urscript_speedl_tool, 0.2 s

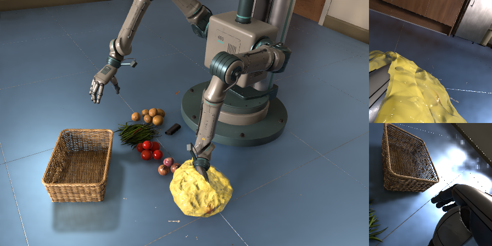R -286 754 1175, 0 100 0, -63 0 -78, 93, tips 15 -10 122, 21 103 119, 4 105 123, -13 105 119, -28 101 98. L 68 895 738, -64 53 -56, -64 5 77, 70, tips 15 -5 122, 24 -90 123, 6 -90 123, -9 -31 78, -19 -33 71. Camera 926, 4 60 80, 100 -7 0

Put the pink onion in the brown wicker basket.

speedl(in_tool([0.000, 0.000, 0.000, 0.00, 0.00, 0.00]), a=5) # right
rq_move(0) # right
set_thumb([0.000, 0.000, 0.000]) # right
set_index([0.000, 0.000, 0.000]) # right
set_middle([0.000, 0.000, 0.000]) # right
set_ring([0.000, 0.000, 0.000]) # right
set_little([0.000, 0.000, 0.000]) # right
speedl(in_tool([0.000, 0.000, 0.000, 0.00, 0.00, 0.00]), a=5) # left
rq_move(62) # left
set_thumb([0.000, 0.000, 0.000]) # left
set_index([0.000, 0.000, 0.000]) # left
set_middle([0.000, 0.000, 0.000]) # left
set_ring([0.000, 0.000, 0.000]) # left
set_little([0.000, 0.000, 0.000]) # left
